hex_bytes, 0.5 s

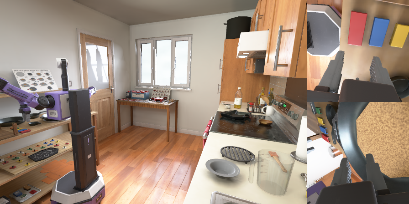R -1153 433 1950, -17 66 -74, 14 75 64, 28. L -1195 462 1503, 0 100 0, -89 0 45, 46. Base. Camera 574, 0 19 98, 100 0 0

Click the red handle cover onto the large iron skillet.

7FC8077F6800800800B367F4801803800800800832813800840
